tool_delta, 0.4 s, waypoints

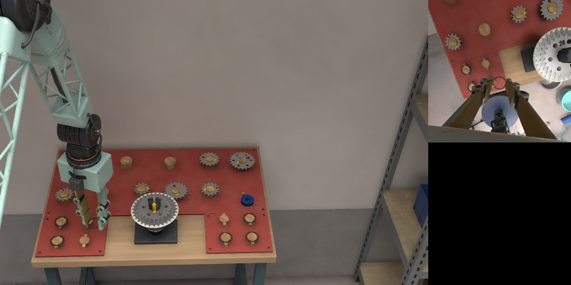R -312 1243 1096, 0 100 0, 93 0 -37, 40. Base. Camera 1343, 2 65 76, 100 -3 0

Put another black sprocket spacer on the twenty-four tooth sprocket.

R567595406499500500491
